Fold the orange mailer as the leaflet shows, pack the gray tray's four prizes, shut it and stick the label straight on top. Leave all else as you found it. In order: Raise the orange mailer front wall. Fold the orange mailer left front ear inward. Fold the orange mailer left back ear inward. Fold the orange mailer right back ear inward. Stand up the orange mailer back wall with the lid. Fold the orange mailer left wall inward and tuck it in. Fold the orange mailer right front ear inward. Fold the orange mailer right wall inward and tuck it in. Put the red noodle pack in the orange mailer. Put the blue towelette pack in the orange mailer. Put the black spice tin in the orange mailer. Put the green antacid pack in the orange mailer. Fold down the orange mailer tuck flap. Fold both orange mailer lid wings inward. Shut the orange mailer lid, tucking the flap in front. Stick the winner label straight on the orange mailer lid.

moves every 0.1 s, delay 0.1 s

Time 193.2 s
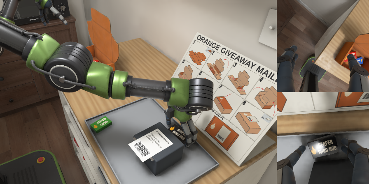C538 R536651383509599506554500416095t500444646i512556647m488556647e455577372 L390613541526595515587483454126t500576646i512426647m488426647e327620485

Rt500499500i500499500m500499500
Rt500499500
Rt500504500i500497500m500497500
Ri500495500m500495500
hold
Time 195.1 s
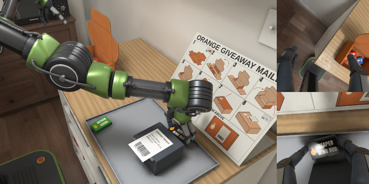C538 R536652383509599506553500415071t500456646i512543647m488547647e456577372 L390613541526595515587483454126t500576646i512426647m488426647e327620485

Ri500488499
hold
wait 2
R499494500500501500500
R499488500500503500500
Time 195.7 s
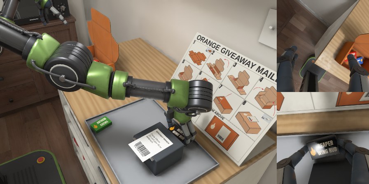C538 R536652383509599506553500415071t500456645i512542646m488546646e456577372 L390613541526595515587483454126t500576646i512426647m488426647e327620485

R498478500500507500500
R497469500500511500500
R496460501500515499500
R494454502500518499500
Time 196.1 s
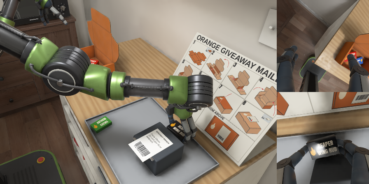C538 R536646383509599505547500412071t500456645i512542646m488546646e453581372 L390613541526595515587484454126t500576646i512426647m488426647e327620485

R487451506501518498500
R480450510502516496500
R470453517503513495500
R463457524504511494500
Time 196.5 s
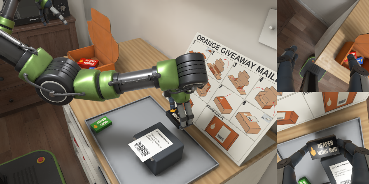C538 R533630385513599503528500404071t500456645i512542646m488546646e445591373 L390613541526595515587484454126t500576646i512426647m488426647e327620485

R458463532504510495500
R456468537505508496500
R455474541504506498500
R455478543504504500500
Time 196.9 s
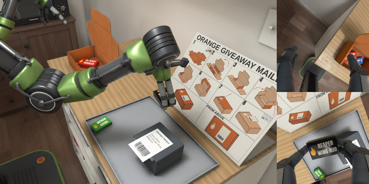C538 R520616394520598505516502401071t500456645i512542646m488546646e434601376 L390613541526595515587484454126t500576646i512426647m488426647e327620485

R455483545503503501500
R455486546502503502500
R455488547501502503500
R455490548
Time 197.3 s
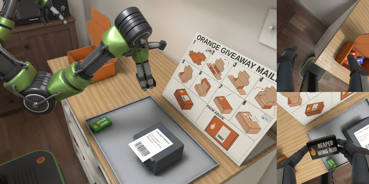C538 R502609412520598508510506401071t500456645i512542646m488546646e423608384 L390613541526595515587484454126t500576646i512426647m488426647e327620485

R455492548500501504500
R455493549499501504500
R456495549497501504500
R457497549497500504500
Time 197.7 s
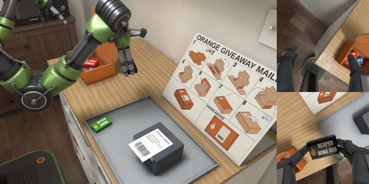C538 R489607427517598507509506401071t500456645i512542646m488546646e419610389 L390613541526595515587483454126t500576646i512426647m488426647e327620485

R457499549497501504500
R457500550497501504500
R457501550497502503500
R457503550498502502500
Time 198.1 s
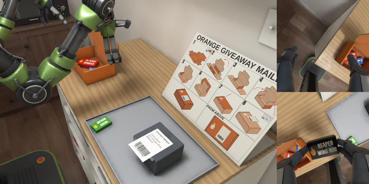C538 R472607447512599502507501400071t500456645i512542646m488546646e412612399 L390613541526595515587483454126t500576646i512426647m488426647e327620485

R457505550499503501500
R458506550500503501500
R459508549500504500500
R460511549500504500500
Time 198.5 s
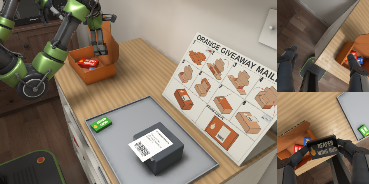C538 R460608462511599500504499400071t500456645i512542646m488546646e407612404 L390613541526595515587483454126t500576646i512426647m488426647e327620485

R461514549501504500500
R462517550501504500500
R464521549501504500500
R467526548501504500500
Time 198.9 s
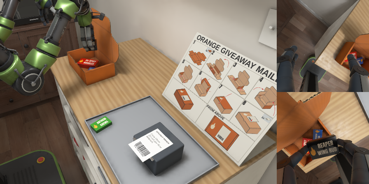C538 R446613480511599499499499400071t500456645i512542646m488546646e400612410 L390613541526595515587483454126t500576646i512426647m488426647e327620485

R472532544501504500500
R477538540501504500500
R484544532501503500500
R490547523501502500500
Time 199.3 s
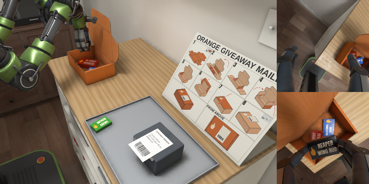C538 R435626498510599498493499400071t500456645i512542646m488546646e394612414 L390613541526595515587483454126t500576646i512426647m488426647e327620485

R495545513501502500500
R499540506
R500532501
R500524499
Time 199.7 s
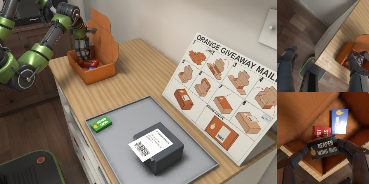C538 R434639503510599498491499400071t500456645i512542646m488546646e392613413 L390613541526595515587483454126t500576646i512426647m488426647e327620485

R500515499
R500508499t500511499i500491499m500491500
R500503499t500504500i500497500m500497500
Rt500499500i500501500m500501500
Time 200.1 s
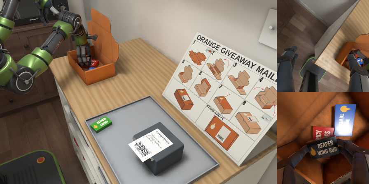C538 R434646503510599499491499400071t500456645i512542646m488546646e391614411 L390613541526595515587483454126t500576646i512426647m488426647e327620485

Rt500498500i500502500m500502500
Rt500497500i500503500m500503500
Ri500503500m500503500
Rt500498500m500502500
Rt500498500i500503500m500499500
Ri500502500m500498500
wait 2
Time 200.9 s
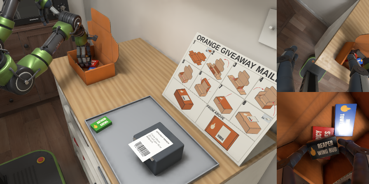C538 R434647503510599499491500400080t500451645i512548646m488548646e391614411 L390613541526595515587483454126t500576646i512426647m488426647e327620485

hold
hold
R501500498
R501500497
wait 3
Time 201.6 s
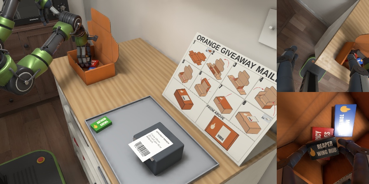C538 R434647503510599499491500400080t500451645i512548646m488548646e391614411 L390613541526595515587483454126t500576646i512426647m488426647e327620485

R500495499
R500488499
R501477497500501500500
R502468492500502500500t500496500i500504500m500503500
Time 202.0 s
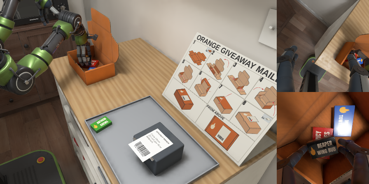C538 R434645503510599499491500400080t500451645i512548646m488548646e391614411 L390613541526595515587483454126t500576646i512426647m488426647e327620485

R505463482500504500500t500491500i500509500m500508500
R508464470500507500500m500508500
R512473456500511500500
R515482446499513500500
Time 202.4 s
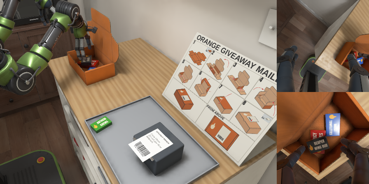C538 R437632494510599499484500401096t500443645i512556647m488556647e392615409 L390613541526595515587483454126t500576646i512426647m488426647e327620485

R518491440499514500500
R519495438499515500500
R519498437499515500500
R518498437500515500500
